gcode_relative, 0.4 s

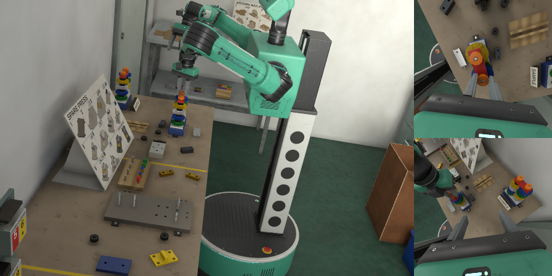R 473 -141 1102, 29 50 -82, 86 -51 0, 73. L 426 49 977, 0 0 -100, 86 -51 0, 25. Base. Camera 488 2007 1771, -9 -89 -46, -99 3 15

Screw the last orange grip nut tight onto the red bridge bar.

T2 G91 G1 X-0.3 Y-0.9 Z-0.2 A0.4 B-0.3 C-47.1 S0.0
